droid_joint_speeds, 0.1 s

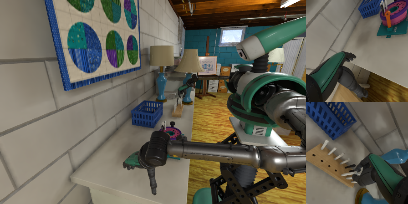R joints 118 105 -119 115 63 -55 13, 411 -499 140, 0 -20 -98, 100 1 0, 0, tips 15 35 124, 16 57 125, 6 44 64, -10 41 57, -21 40 52. L joints 30 90 -36 92 116 -54 -48, 445 455 136, 0 1 -100, -77 63 1, 96, tips 15 17 120, 21 -111 122, 4 -112 123, -12 -112 118, -28 -109 99. Torso joints 355. Base. Camera 303 800 548, 28 -90 -34, -96 -29 -1

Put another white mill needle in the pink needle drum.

[0.07, -0.11, 0.39, 0.43, 0.00, -0.61, 0.46, 1.00, 0.000, 0.000, 0.000, 0.000, 0.000, 0.000, 0.001, 0.011, -0.014, -0.008, 0.009, -0.014, 0.000, 0.000, 0.000, 0.00, 0.00, 0.00, -0.01, 0.00, 0.00, -0.01, 0.00, 0.000, 0.000, 0.000, 0.000, 0.000, 0.000, 0.000, 0.000, 0.000, 0.000, 0.000, 0.000, 0.000, 0.000, 0.000, 0.000, 0.000, 0.000, 0.00]
